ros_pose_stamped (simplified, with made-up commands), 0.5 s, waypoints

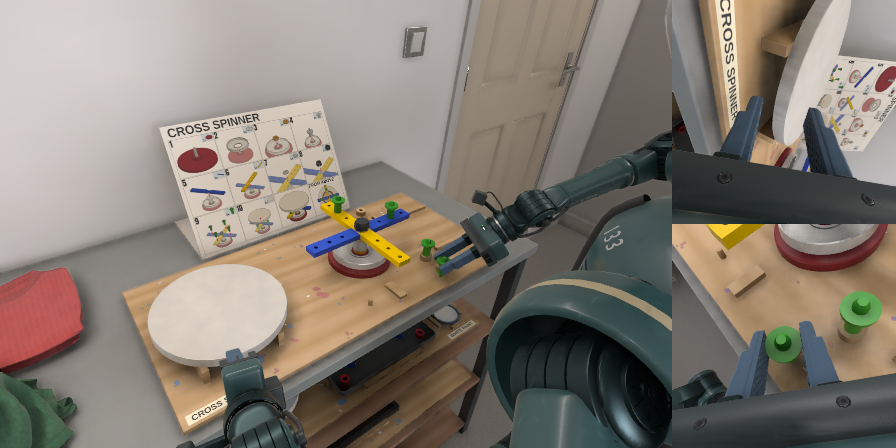R 423 -75 50, 39 69 -61, 87 -50 0, 29. L 402 401 68, 88 -21 -44, 42 -10 90, 38. Base. Camera 2 531 588, 67 -51 -54, -59 -81 3
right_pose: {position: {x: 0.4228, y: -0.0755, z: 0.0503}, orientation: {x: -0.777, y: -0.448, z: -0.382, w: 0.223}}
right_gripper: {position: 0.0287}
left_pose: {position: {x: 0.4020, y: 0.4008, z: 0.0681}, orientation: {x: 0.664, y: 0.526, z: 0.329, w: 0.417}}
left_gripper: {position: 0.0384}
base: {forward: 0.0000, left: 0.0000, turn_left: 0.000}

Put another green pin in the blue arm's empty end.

right_pose: {position: {x: 0.4403, y: -0.0523, z: 0.1070}, orientation: {x: -0.782, y: -0.438, z: -0.386, w: 0.219}}
right_gripper: {position: 0.0000}
left_pose: {position: {x: 0.4020, y: 0.4008, z: 0.0681}, orientation: {x: 0.664, y: 0.527, z: 0.328, w: 0.417}}
base: {forward: 0.0001, left: 0.0002, turn_left: 0.000}
